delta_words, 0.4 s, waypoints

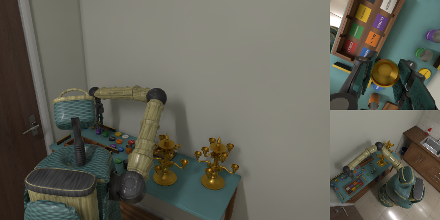R -432 979 1648, -2 100 1, 34 0 94, 40. Camera 1174, 2 46 89, 100 -4 0

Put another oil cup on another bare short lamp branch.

R right 128 up 51 near 42 ccw 10 close 10
